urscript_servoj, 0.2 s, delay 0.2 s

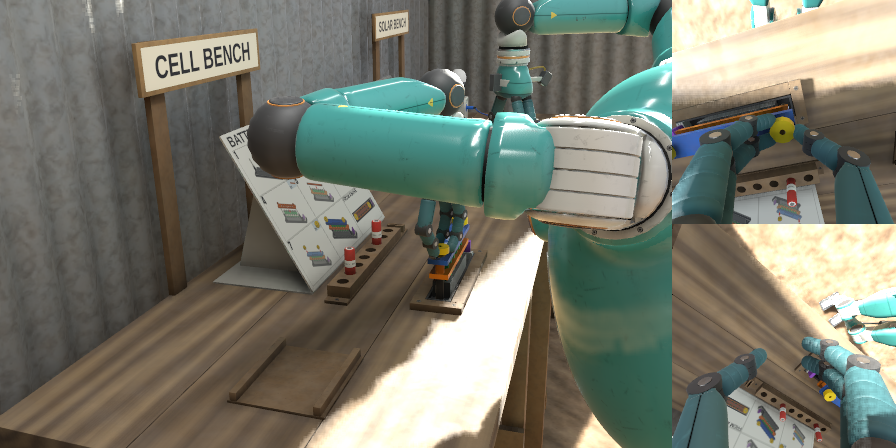R joints 131 103 -98 122 -68 91 76, 378 -342 1043, 0 0 -100, -85 53 0, 38, tips 0 -28 145, 12 27 146, -12 27 146. L joints 106 41 -69 121 -85 91 -168, 341 9 949, 0 -1 -100, 2 100 -1, 16, tips 0 17 145, 12 -17 146, -12 -15 145. Torso joints 438. Base. Camera -141 905 1322, 58 -76 -31, -80 -59 -4
servoj([2.2893, 1.7923, -1.7047, 2.1246, -1.1938, 1.5900, 1.3281]) # right
rq_move(178) # right
set_thumb([0.000, -0.028, 0.145]) # right
set_index([0.012, 0.027, 0.146]) # right
set_middle([-0.012, 0.027, 0.146]) # right
servoj([1.8514, 0.7197, -1.2086, 2.1155, -1.4798, 1.5947, -2.9291]) # left
rq_move(222) # left
set_thumb([0.000, 0.017, 0.145]) # left
set_index([0.012, -0.017, 0.146]) # left
set_middle([-0.012, -0.015, 0.145]) # left
set_torso([0.438])
set_base([0.000, 0.000, 0.0000])

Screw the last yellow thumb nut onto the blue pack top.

rq_move(179) # right
set_thumb([0.000, -0.027, 0.145]) # right
set_index([0.012, 0.028, 0.146]) # right
servoj([1.8477, 0.7160, -1.2101, 2.1084, -1.4770, 1.5966, -2.9598]) # left
rq_move(227) # left
set_thumb([0.000, 0.018, 0.144]) # left
set_index([0.012, -0.018, 0.146]) # left
set_middle([-0.012, -0.016, 0.145]) # left
